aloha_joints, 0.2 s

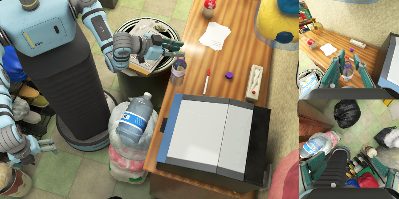R joints 105 0 3 0 -108 0, 552 -213 130, 0 0 -100, 0 -100 0, 120. L joints 69 0 96 -68 -113 18, 465 410 255, 22 86 -46, 97 -24 3, 25. Torso joints 497. Camera 938 17 1100, -37 21 -90, 48 88 1
[1.209, 0.003, 1.669, -1.194, -1.966, 0.307, 0.21, 1.825, 0.000, 0.050, -0.001, -1.877, 0.000, 1.00, 0.497]

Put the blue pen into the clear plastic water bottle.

[1.334, 0.137, 1.435, -1.022, -1.974, 0.618, 0.21, 1.818, -0.005, 0.067, -0.001, -1.887, 0.005, 1.00, 0.497]
